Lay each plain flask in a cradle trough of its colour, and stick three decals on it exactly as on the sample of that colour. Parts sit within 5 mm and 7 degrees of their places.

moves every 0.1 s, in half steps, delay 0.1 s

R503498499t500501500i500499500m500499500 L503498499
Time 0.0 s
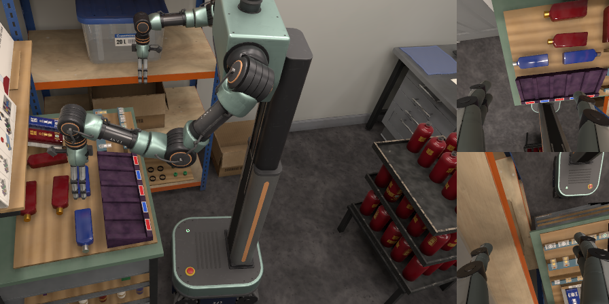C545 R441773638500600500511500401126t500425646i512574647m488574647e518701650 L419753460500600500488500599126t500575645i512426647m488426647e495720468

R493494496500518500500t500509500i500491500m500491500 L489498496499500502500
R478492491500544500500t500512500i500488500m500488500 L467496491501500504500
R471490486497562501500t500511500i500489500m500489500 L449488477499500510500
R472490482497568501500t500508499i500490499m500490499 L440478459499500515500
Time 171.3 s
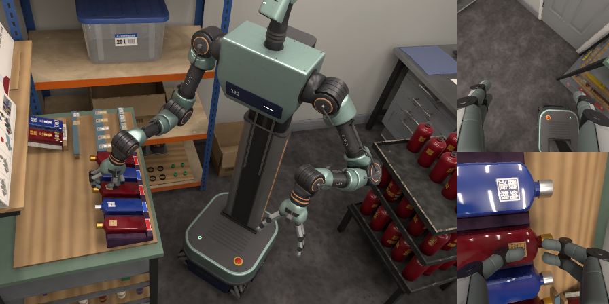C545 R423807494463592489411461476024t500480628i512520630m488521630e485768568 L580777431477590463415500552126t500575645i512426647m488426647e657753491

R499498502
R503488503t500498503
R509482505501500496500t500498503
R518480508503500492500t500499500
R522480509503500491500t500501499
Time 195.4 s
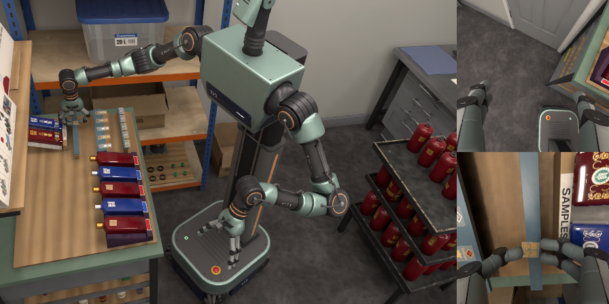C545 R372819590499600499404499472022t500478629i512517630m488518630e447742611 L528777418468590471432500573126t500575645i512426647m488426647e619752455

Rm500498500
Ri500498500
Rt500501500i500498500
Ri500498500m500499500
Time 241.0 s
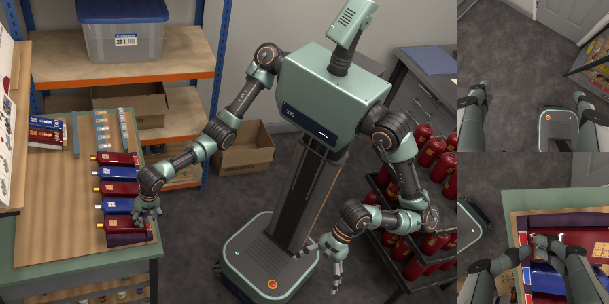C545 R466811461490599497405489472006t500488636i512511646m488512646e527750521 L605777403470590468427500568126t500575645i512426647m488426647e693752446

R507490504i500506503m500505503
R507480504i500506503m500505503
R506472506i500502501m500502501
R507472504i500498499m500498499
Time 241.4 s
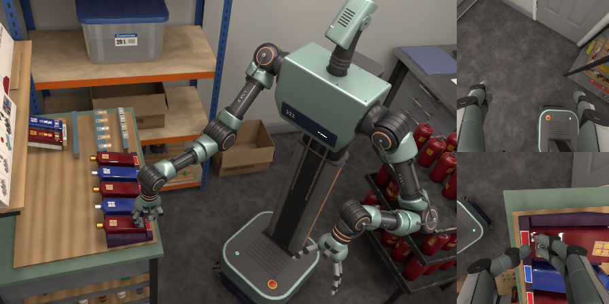C545 R467810462490599498405490472010t500488636i512515648m488515648e527751521 L605777402470590468427500568126t500575645i512426647m488426647e693752446

R507476504i500496498m500497498
R505486504
hold
hold
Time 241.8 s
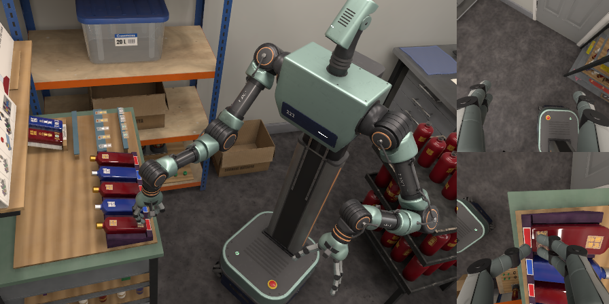C545 R468805462490599498405490472008t500488636i512514647m488514647e528752522 L605777403470590468427500568126t500575645i512426647m488426647e693752446

hold
hold
Rt500492506i500508503m500508503
Rt500472513i500528506m500528506
Rt500450512i500546503m500548503
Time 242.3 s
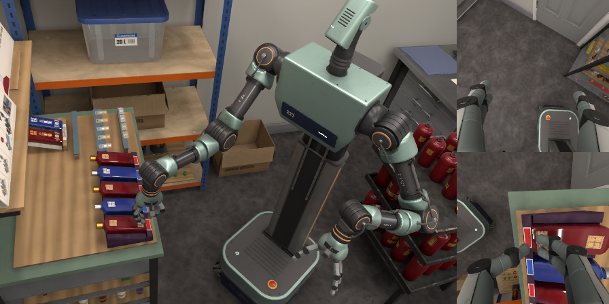C545 R468805462490599498405490472016t500484639i512517648m488517649e528752522 L605777402470590468427500568126t500575645i512426647m488426647e693752446

Rt500447504i500547498m500550497
Rt500465498i500536494m500536494
Rt500481495
Rt500492497
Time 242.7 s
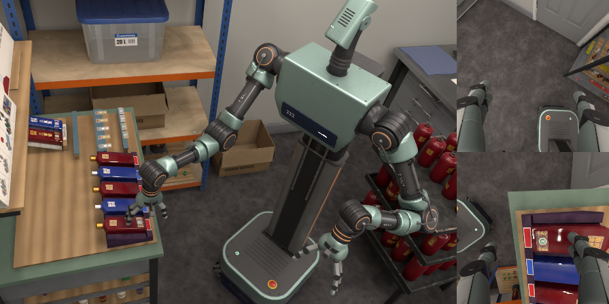C545 R468805462490599498405490472122t500430648i512568649m488570648e528752522 L605777402470590468427500568126t500575645i512426647m488426647e693752446

hold
R498496506t500503499i500497499m500497499
R494484523499500502500t500512500i500489500m500488500
R487472546t500512500i500489500
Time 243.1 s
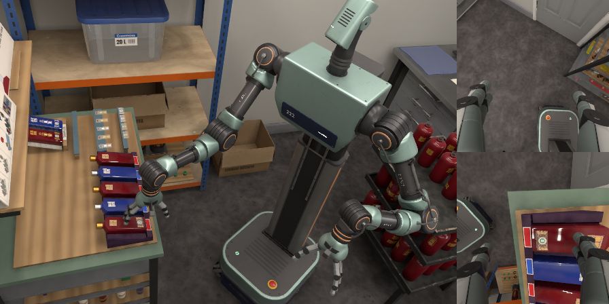C545 R468805463490599498405490472126t500427646i512570647m488571647e528752522 L605777402470590468427500568126t500575645i512426647m488426647e693752446

R475470574499500504500t500511500i500489500m500490500
R466472596498500506500t500507499i500489499m500490499
R458478608497500508500t500506500i500489500m500490500
R452484613497500509500t500505500i500489500m500489500
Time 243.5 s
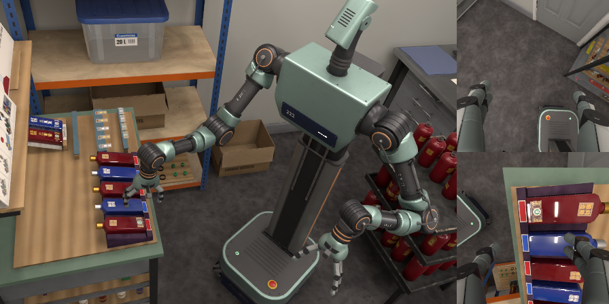C545 R462799479486599496405486472098t500441646i512555647m488556647e526757533 L605777402470590468427500568126t500575645i512426647m488426647e693752446

R452490613497500509500t500506500i500488500m500489500
R452492613496500511500t500508500i500488500m500489500
R451492610496500511500t500508500i500488500m500489500
R451496608496500511500t500509500i500488500m500488500
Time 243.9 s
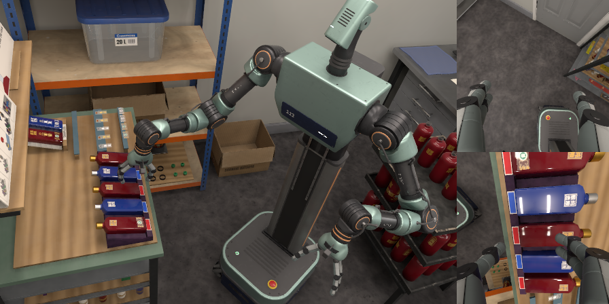C545 R451797502479597494407478472077t500448646i512542647m488543647e520758557 L605777403470590468427500568126t500575645i512426647m488426647e693752446

R450498612498500512500t500509500i500488500m500488500
R451500610497500514500t500509500i500488500m500488500
R449500609496500513500t500509500i500494500m500488500
R449502609496500511500t500512500i500495500m500494500
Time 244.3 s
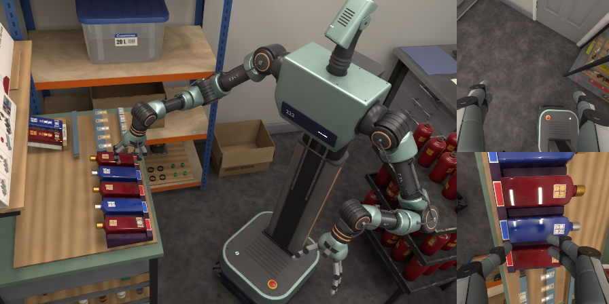C545 R439797525470595492409469473053t500459646i512528647m488530647e515750582 L605777403470590468427500568126t500575645i512426647m488426647e693752446

R449504609496500511500t500512500i500496500m500495500
R449506609496500511500t500512500
R449510609496500511500t500507498i500493498m500492498
R448512605497500509500t500503500i500499500m500499500
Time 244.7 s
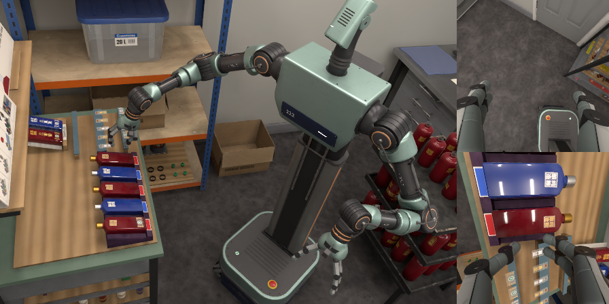C545 R428798548462592489412461474034t500473646i512524647m488523647e511734602 L605777403470590468427500568126t500575645i512426647m488426647e693752446

R447518603497500509500t500502500
R450524595499500508500
R458528577500500506500
R470526551498500506500m500501500
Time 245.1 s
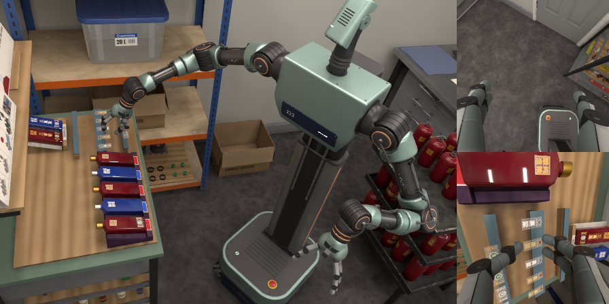C545 R416803569457589487414455474030t500475645i512523647m488522647e510726608 L605777403470590468427500568126t500575645i512426647m488426647e693752446

R485516527
hold
hold
hold
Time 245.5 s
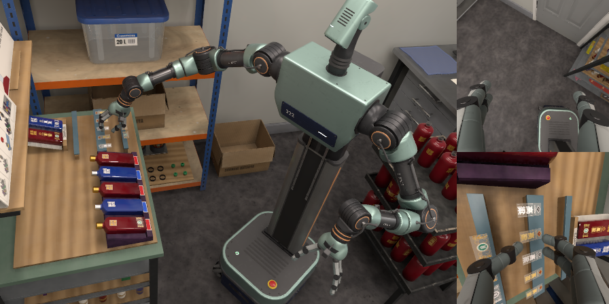C545 R412806573455588486415453475030t500476645i512523647m488523647e510729606 L605777403470590468427500568126t500575645i512426647m488426647e693752446

R502498501
hold
R502508501
R502524501
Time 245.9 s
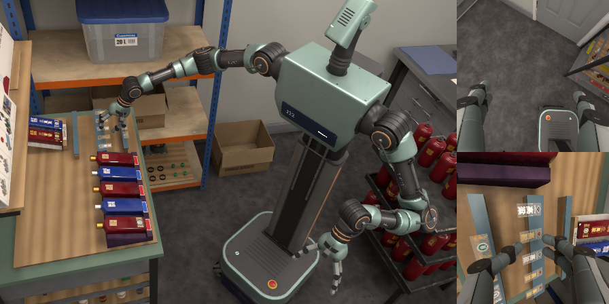C545 R412807574455588487415453475030t500476645i512523647m488523647e510729606 L605777403470590468427500568126t500575645i512426647m488426647e693752446

R502534501
R501534498
R496528499
R494522498
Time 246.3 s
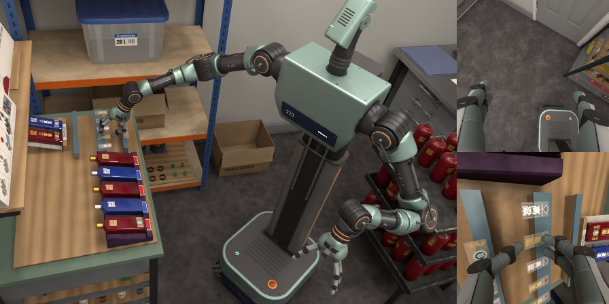C545 R412814573455589487415454475030t500476645i512523647m488523647e511735601 L605777403470590468427500568126t500575645i512426647m488426647e693752446

R492516497
R491508497
R491502497
hold
